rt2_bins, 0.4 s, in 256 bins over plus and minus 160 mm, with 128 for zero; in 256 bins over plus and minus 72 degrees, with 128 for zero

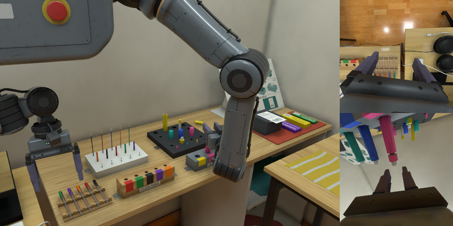R 126 -554 158, 98 -19 -1, 19 98 -1, 33. L -12 -13 170, -24 -6 -97, 4 100 -7, 94. Base. Camera -661 -22 624, 83 -38 -40, -41 -91 2

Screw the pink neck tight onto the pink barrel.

0 129 128 138 77 159 127 165 128 128 128 128 128 128 0 128 128 128
